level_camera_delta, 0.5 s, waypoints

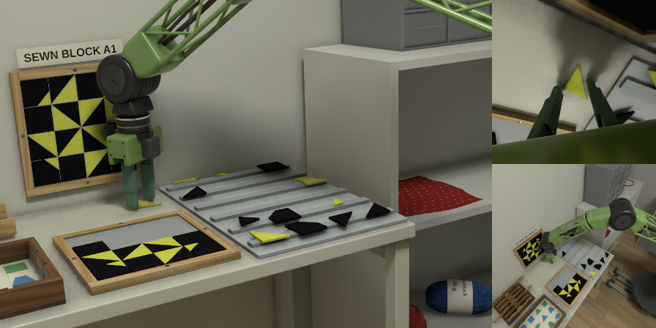R -223 433 1335, 0 100 0, 47 0 88, 42. Base. Camera 442, -1 27 96, 100 5 0

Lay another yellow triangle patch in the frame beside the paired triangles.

R500505500500500500488 B500500500
